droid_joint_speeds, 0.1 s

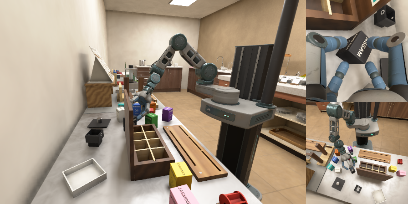R joints 89 -64 42 112 -38 -8 44, 577 -183 77, 68 35 -64, 45 -89 0, 58, tips 0 -39 158, 38 0 158, 0 38 157, -38 0 158. Torso joints 572. Camera 870 507 376, -49 -82 -28, -86 51 2

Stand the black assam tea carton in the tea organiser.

[0.00, 0.00, 0.00, 0.00, 0.00, 0.00, 0.00, 0.68, 0.000, 0.053, 0.001, -0.045, 0.000, -0.002, 0.000, -0.046, 0.002, 0.051, 0.000, 0.000, 0.000]
